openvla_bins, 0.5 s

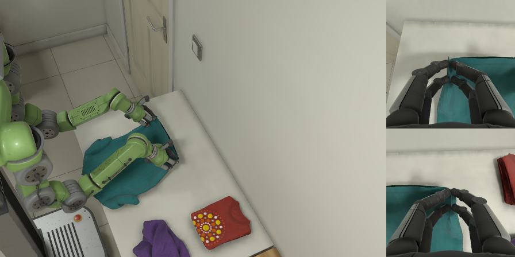R -90 140 1811, 50 30 81, 43 73 -53, 0, tips 18 -7 147, 18 7 148, -18 8 148, -18 -8 147. L -197 -43 1945, 50 30 81, 43 73 -53, 0, tips 18 5 147, 18 -10 147, -18 -9 148, -18 7 147. Base. Camera 1658, 5 -61 -79

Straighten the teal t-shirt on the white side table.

151 138 159 117 109 142 0 128 128 128 128 128 128 128 128 128 128 128 128 151 137 159 116 108 143 0 128 128 128 128 128 128 128 128 128 128 128 128 128 128 128
